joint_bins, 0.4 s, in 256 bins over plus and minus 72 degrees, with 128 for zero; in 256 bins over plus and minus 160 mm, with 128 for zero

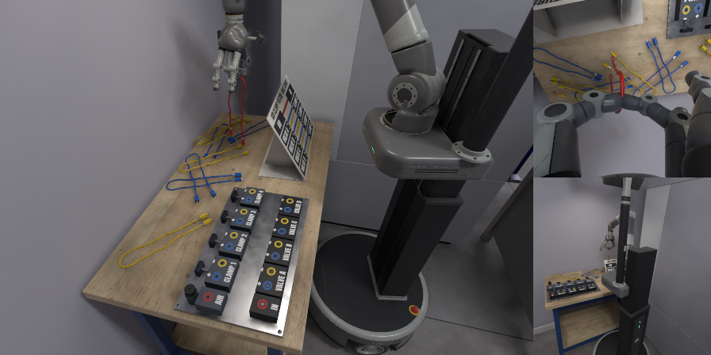R joints 46 29 32 86 -35 82 -106, 602 -213 352, 2 7 -100, 36 93 7, 0, tips 0 -11 157, 30 95 176, 0 7 159, -30 95 176. Torso joints 867. Base. Camera 430 793 747, 6 -76 -65, -100 -6 -2

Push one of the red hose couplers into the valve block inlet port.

124 128 129 128 128 126 133 0 128 128 128 128 128 128 128 128 128 128 128 128 128 128 128 128
